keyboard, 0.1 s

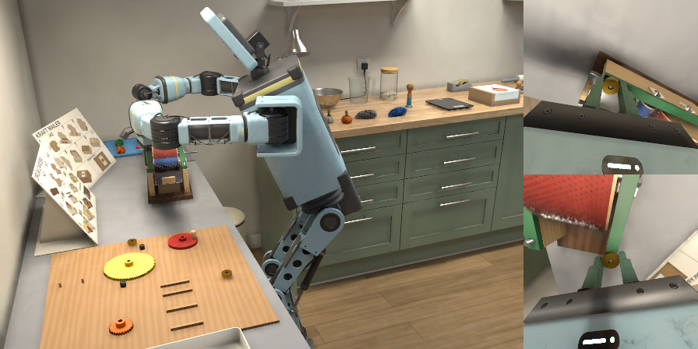R -518 651 2154, 0 100 1, -79 0 -62, 29. L -449 652 1841, 0 100 0, -44 0 90, 27. Base. Camera 1620, -1 36 93, 100 4 0

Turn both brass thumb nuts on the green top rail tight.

R> e11 x11 L> e11 x9
